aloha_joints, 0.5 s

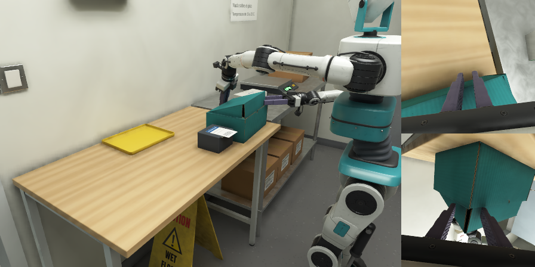R joints -2 53 -29 117 -165 -5 28, 494 -136 130, 75 66 -1, -66 75 0, 57. L joints 94 -2 -110 41 111 -52 37, 682 -50 109, 33 -34 -88, -9 -94 32, 20. Torso joints 398. Base. Camera -45 1203 536, 53 -76 -38, -82 -57 -1
[1.635, -0.027, -1.925, 0.718, 1.938, -0.901, 0.648, 0.15, -0.040, 0.918, -0.502, 2.045, -2.879, -0.093, 0.486, 0.44, 0.398, 0.000, 0.000, 0.000]

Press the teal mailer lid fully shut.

[1.775, 0.026, -1.946, 0.917, 1.890, -0.979, 0.821, 0.35, -0.026, 0.935, -0.518, 2.060, -2.753, -0.066, 0.393, 0.44, 0.399, 0.000, 0.000, 0.000]
